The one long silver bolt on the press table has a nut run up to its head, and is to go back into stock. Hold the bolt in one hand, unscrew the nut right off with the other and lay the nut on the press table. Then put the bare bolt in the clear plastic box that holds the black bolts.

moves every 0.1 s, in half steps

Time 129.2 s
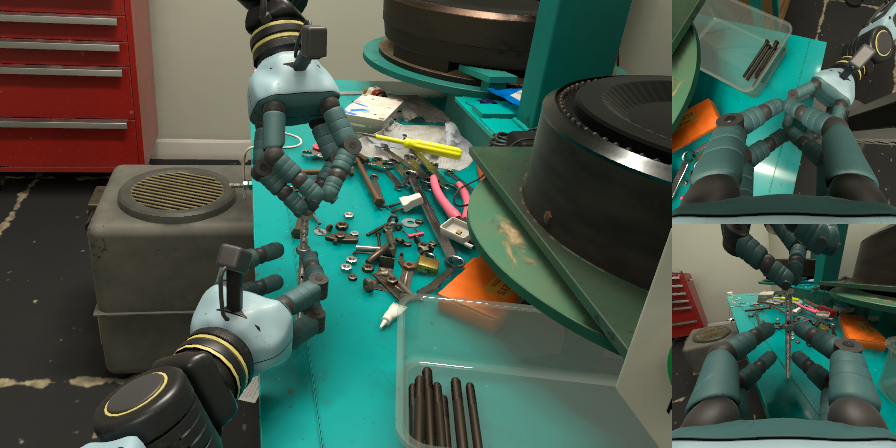C528 R493582374534500594594500466018t519483631i519517631m481517631r481483631e453573254 L499562380526574438407501462000t519506630i519493630m481498627r481510630e421500449

R483498402
R534498540
R565498649
R551498661
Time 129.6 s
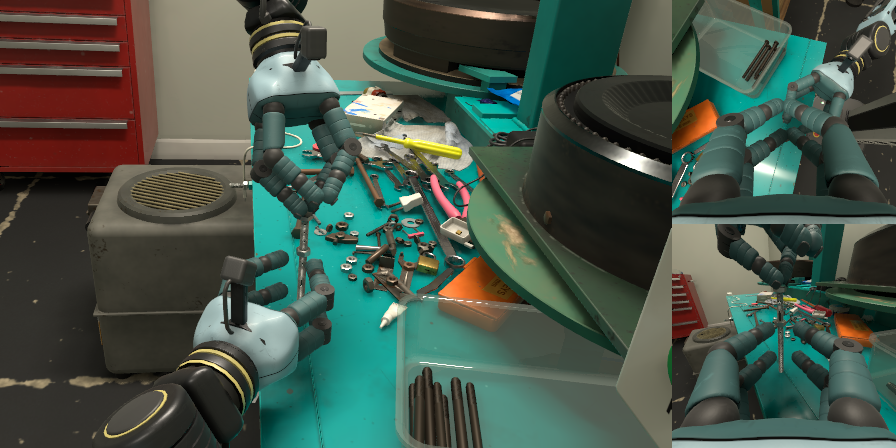C528 R497582379534499594594500466018t519483631i519517631m481517631r481483631e456572250 L500562380526575439407501462000t519506630i519493630m481498627r481510630e421500449

R512498597
R462502457 Lr500498499
R432504348
R446502337
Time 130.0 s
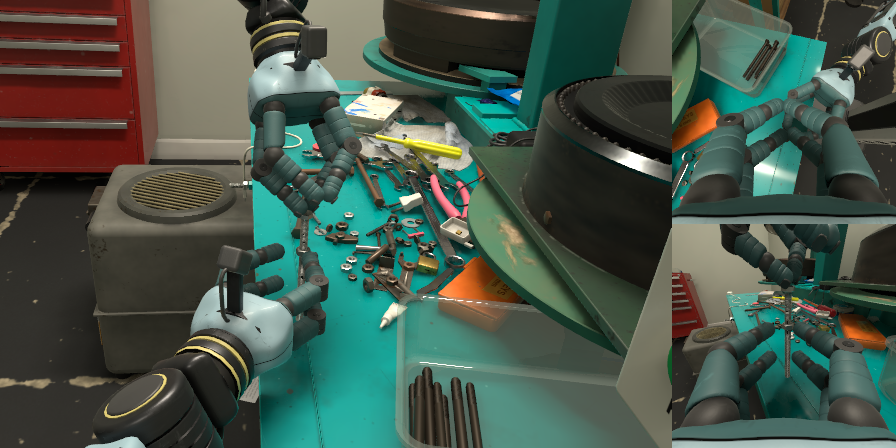C528 R493583374534500594594500466018t519483631i519517631m481517631r481483631e453573254 L499562380526574438407501462000t519506630i519493630m481498627r481511630e421500449

R482498404 Lm500497502
R536498541
R567500650 Lt500499499
R551498661 Lr500497499
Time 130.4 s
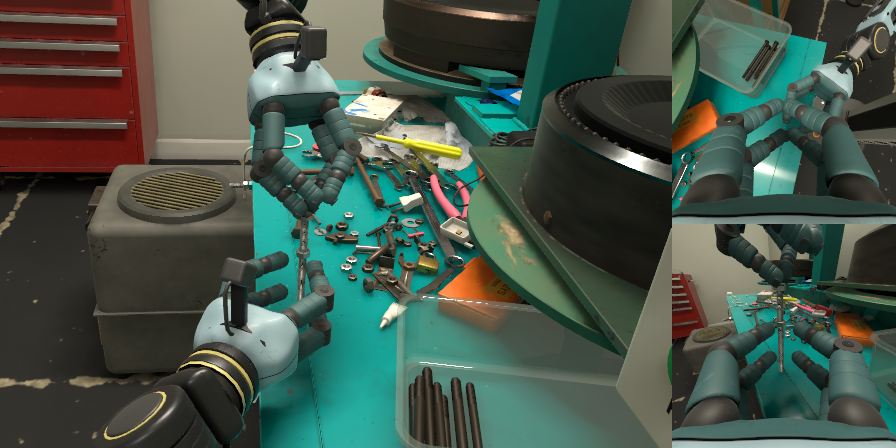C528 R497583379534499594594501466018t519483631i519517631m481517631r481483631e457572251 L500562380526575439407501462000t519506630i519493630m481498627r481510630e421500449

R512498597
R462500457e458504459 Lt500498500
R433502347
R447500335
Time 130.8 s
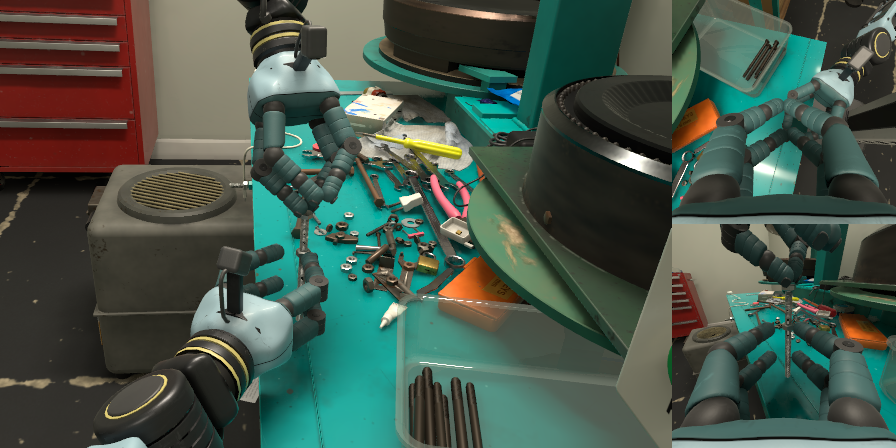C528 R493583374534500594594500466018t519483631i519517631m481517631r481483631e454573254 L499562380526574438407501462000t519506630i519493630m481497627r481510630e421500449

R483498402 Lt500498499
R534498540
R565500649
R549498660
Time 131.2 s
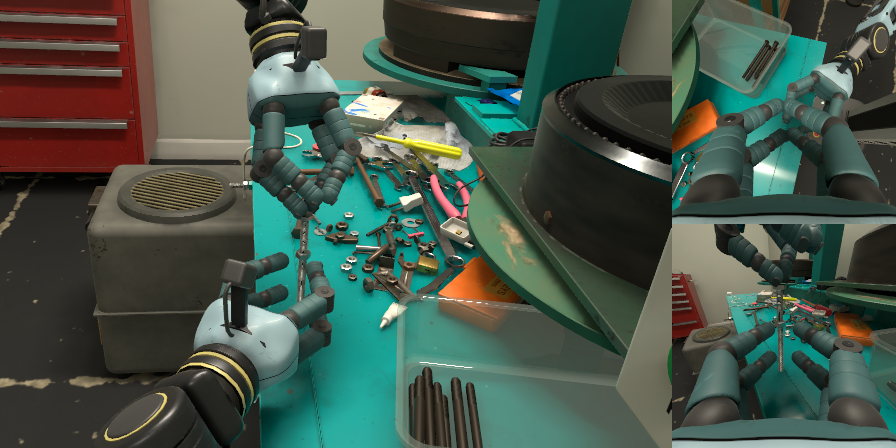C528 R497583379534499594594500466018t519483631i519517631m481517631r481483631e458572250 L500562380526575439407501462000t519506630i519493630m481497627r481510630e421500449

R512498597
R464502458 Lm500498502
R433502350
R446502337
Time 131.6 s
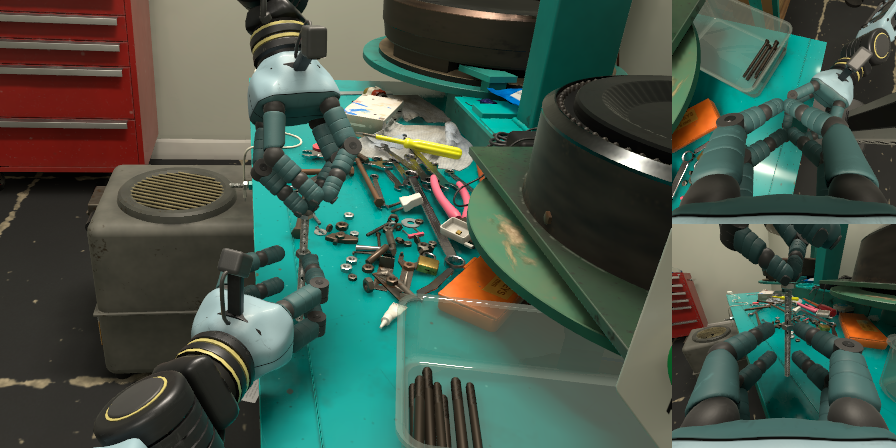C528 R493583374534500594594500466018t519483631i519517631m481517631r481483631e455573254 L500562380526574438407501462000t519506630i519493630m481497627r481510630e421500449

R477498387
R501498450
R508498483
hold
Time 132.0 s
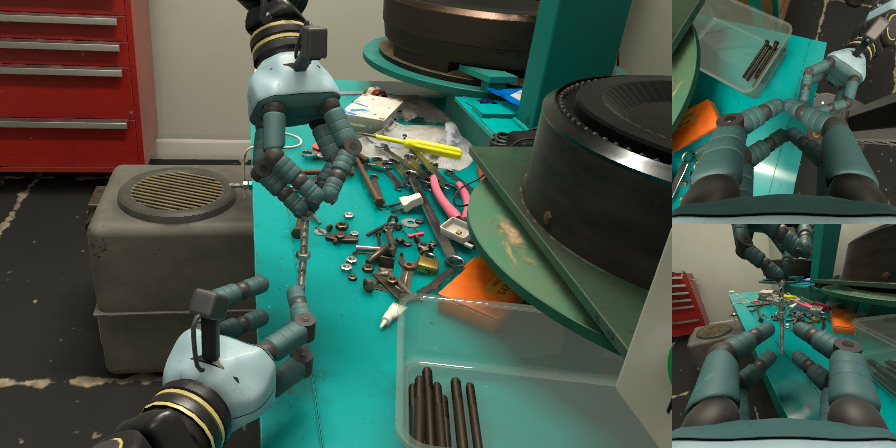C528 R492583365534500594594501466018t519483631i519517631m481517631r481483631e457569240 L500562380526574438407501462000t519506630i519493630m481498627r481510630e421500449

hold
hold
hold
R499478502
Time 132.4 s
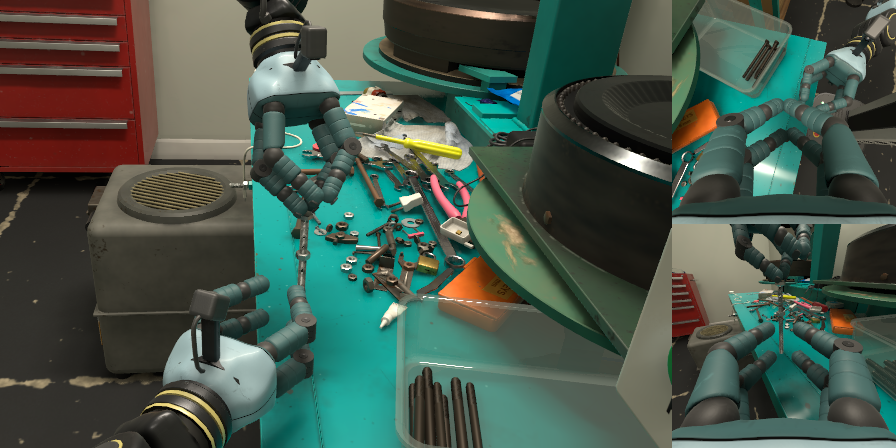C528 R492583364534500594594500466018t519483631i519517631m481517631r481483631e457568239 L500562380526575438407501462000t519506630i519493630m481498627r481510630e421500449

R498456503
R496442502
R503444512
R534464586
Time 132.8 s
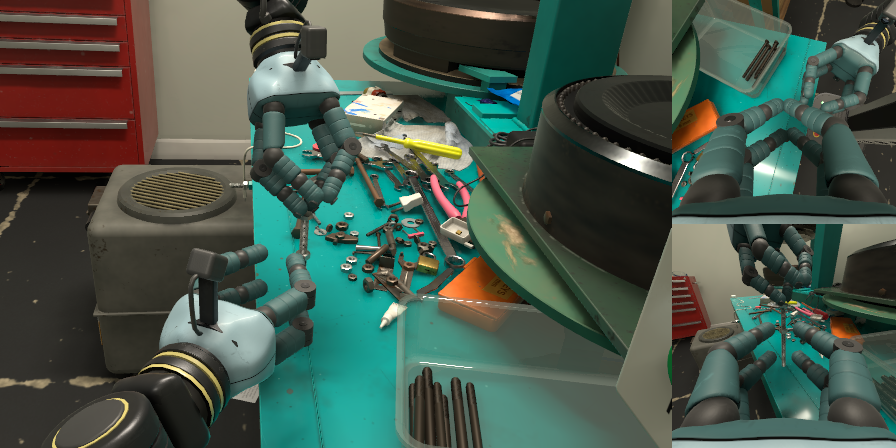C528 R492575366533499594594500467018t519483631i519517631m481517631r481483631e441572244 L499562380526575438407501462000t519506630i519493630m481498627r481510630e421500449

R560482658
R549494660
R512498597
R463500460
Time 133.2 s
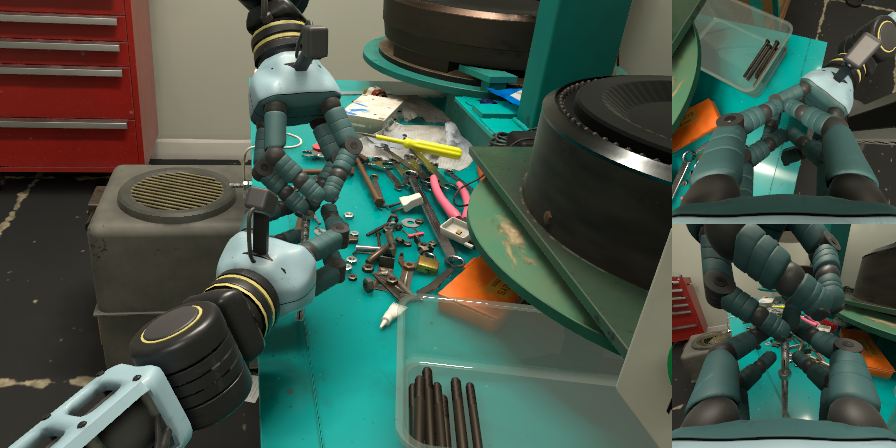C528 R498574387534500594594501466018t519483631i519517631m481517631r481483631e440575269 L500562381526574438407501462000t519506630i519493630m481497627r481510630e421500449

R432502351
R446500340
R482498404
R535498543
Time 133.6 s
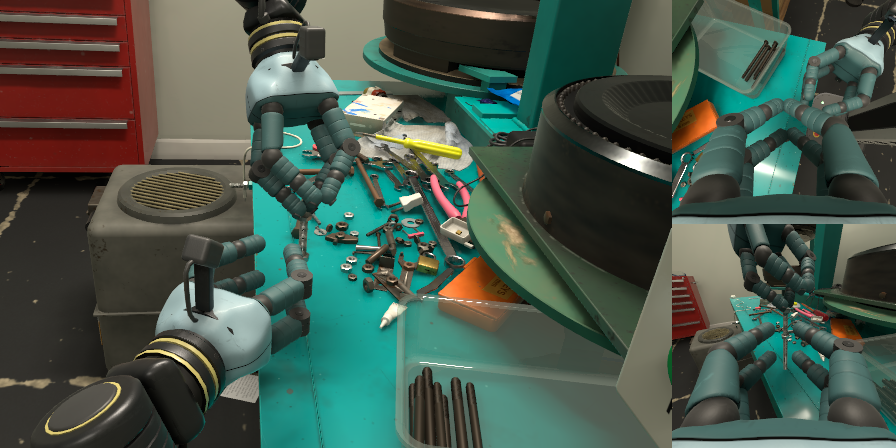C528 R491574366534500594594500466018t519483631i519517631m481517631r481483631e434573249 L499562379526575439407501462000t519506630i519493630m481498627r481510630e421500449

R567500650 Lt500498499
R550498662
R511498598
R461500459
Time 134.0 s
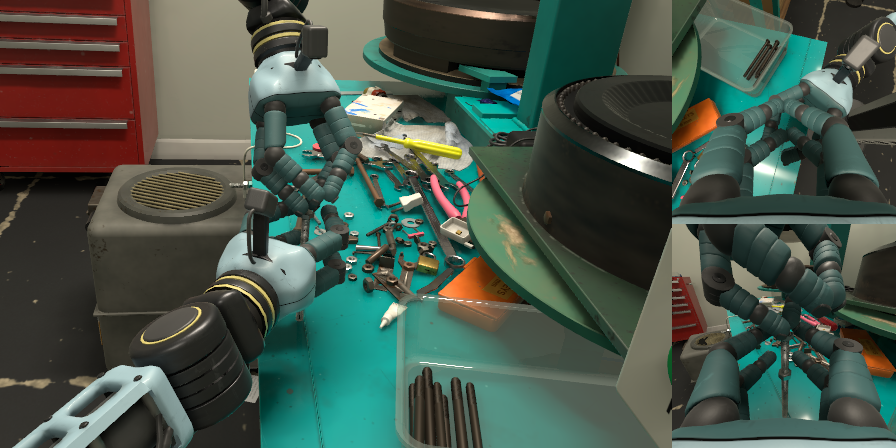C528 R498574387534499594594500466018t519483631i519517631m481517631r481483631e441575268 L500562381526574438407501462000t519506630i519493630m481498627r481510630e421500449

R432500348
R446500337
R482498404
R535498543
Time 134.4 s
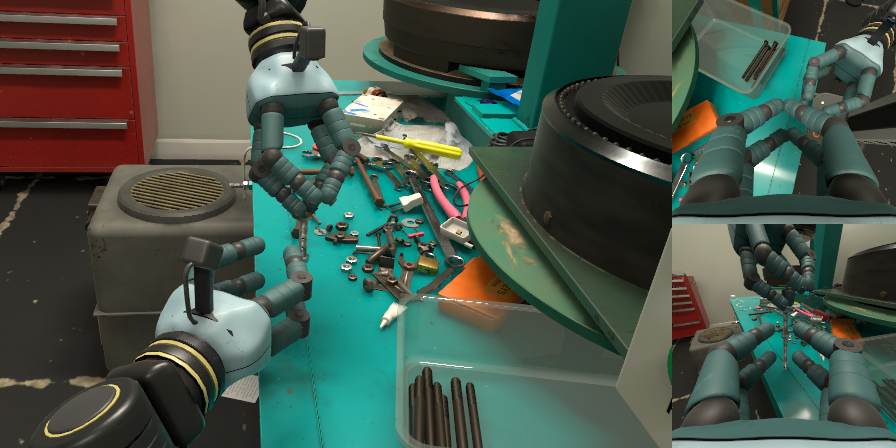C528 R491574366534500594594500466018t519483631i519517631m481517631r481483631e436573248 L499562379526575439407501462000t519506630i519493630m481498627r481510630e421500449

R567500650
R550498662
R511498598
R463500460
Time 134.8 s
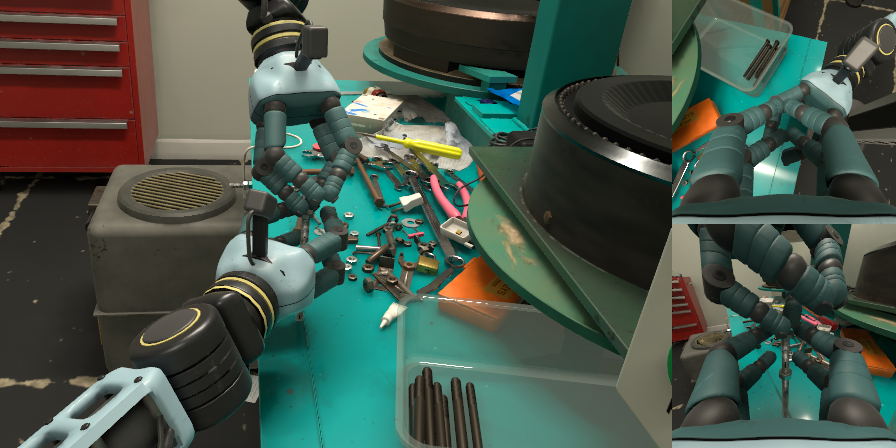C528 R498574387534500594594500466018t519483631i519517631m481517631r481483631e442575268 L500562381526574438407501462000t519506630i519493630m481498627r481510630e421500449

R435500348
R448500338
R481498403
R531498538
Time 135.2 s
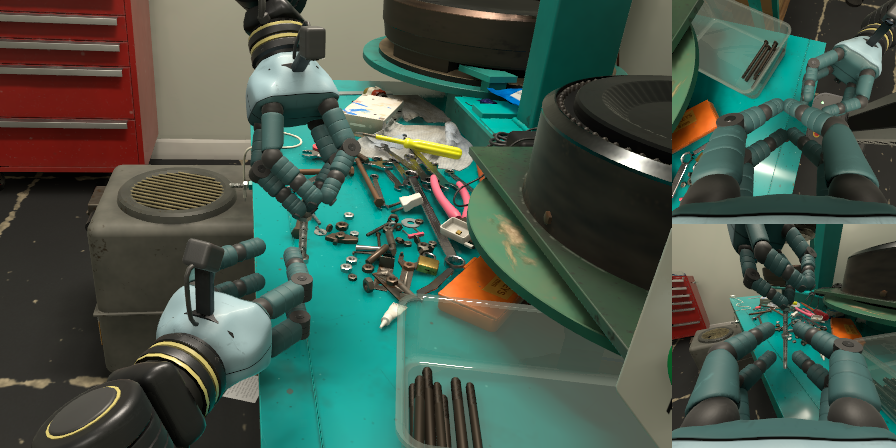C528 R491575366534500594594501466018t519483631i519517631m481517631r481483631e437573248 L499562379526575439407501462000t519506630i519493630m481498627r481510630e421500449

R565500646
R552498662
R516498605
R465500470
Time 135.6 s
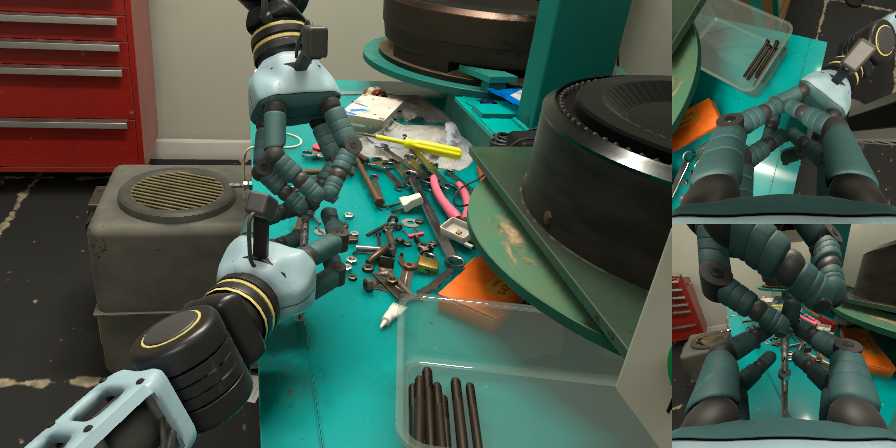C528 R498575387534499594594501466018t519483631i519517631m481517631r481483631e443575268 L500562381526574438407501462000t519506630i519493630m481498627r481510630e421500449

R434502352
R443500334
R476498392
R528498525
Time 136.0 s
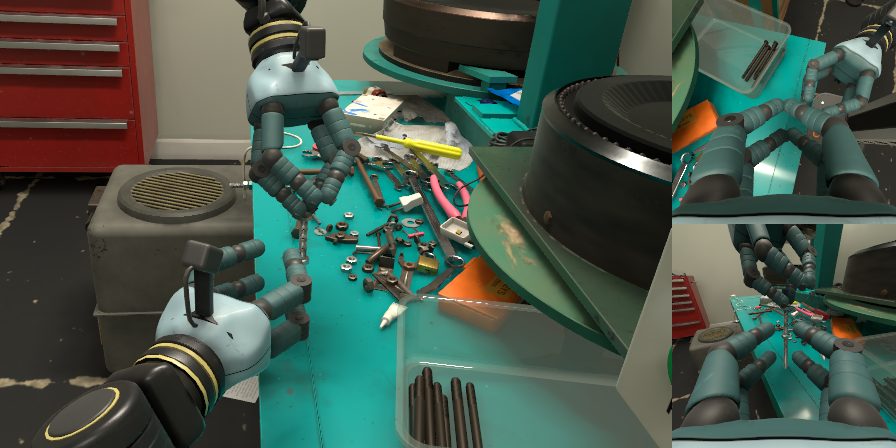C528 R491575366534500594594500466018t519483631i519517631m481517631r481483631e437573247 L499562379526575439407501462000t519506630i519493630m481498627r481510630e421500449

R565500639
R555498665
R519498615
R470500483
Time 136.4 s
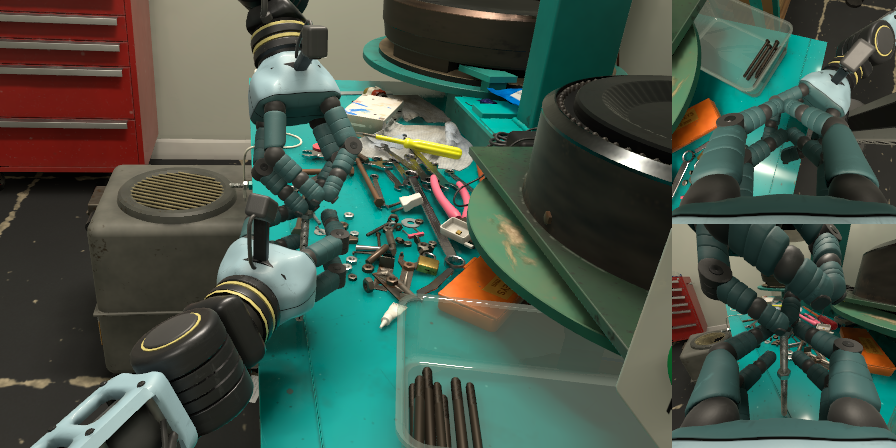C528 R498575387534499594594500466018t519483631i519517631m481517631r481483631e444575267 L500562381526574438407501462000t519506630i519493630m481498627r481510630e421500449

R435502361
R441500333
R470498377
R498498442
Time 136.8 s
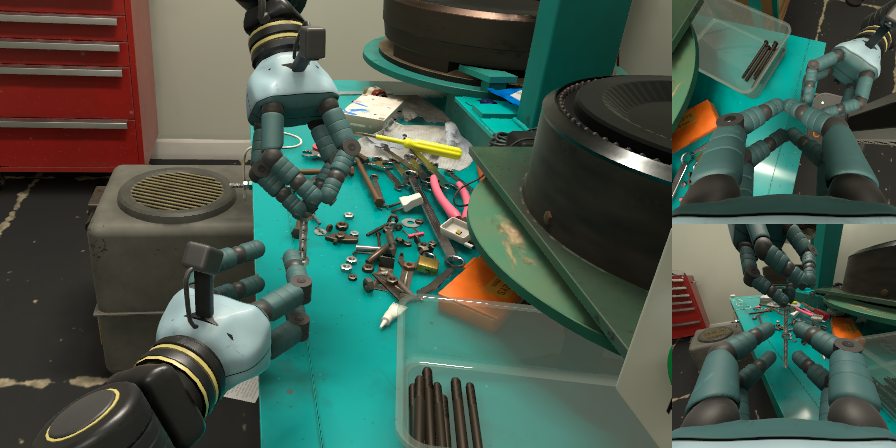C528 R491575365534500594594500466018t519483631i519517631m481517631r481483631e438573247 L499562379526575439407501462000t519506630i519493630m481498627r481510630e421500449

hold
hold
hold
hold
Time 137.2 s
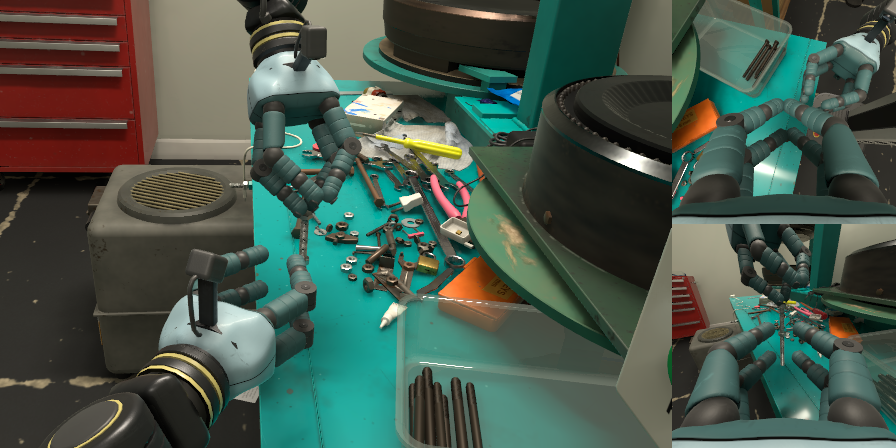C528 R492575365534500594594501466018t519483631i519517631m481517631r481483631e441572243 L500562380526574438407501462000t519506630i519493630m481498627r481510630e421500449

R531498583
R560496663
R552492672
R514494611
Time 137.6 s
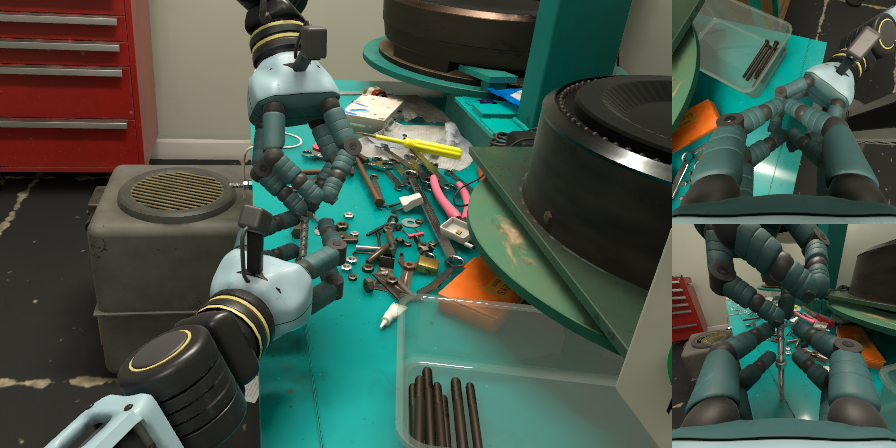C528 R499575385534499594594500466018t519483631i519517631m481517631r481483631e444575262 L500562380526574438407501462000t519506630i519493630m481498627r481510630e421500449

R466498473
R432500354
R445500335
R479498391
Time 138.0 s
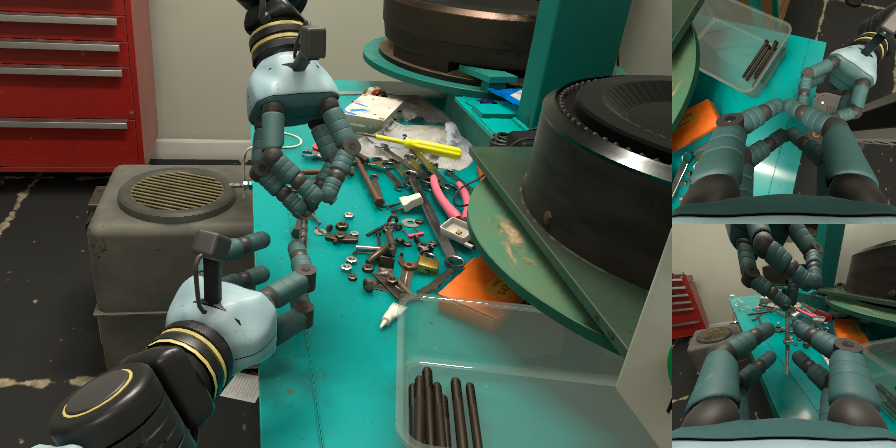C528 R491575368534500594594500466018t519483631i519517631m481517631r481483631e437574252 L499562380526575439407501462000t519506630i519493630m481498627r481510630e421500449

R530498524
R565498639
R554498663
R517498616
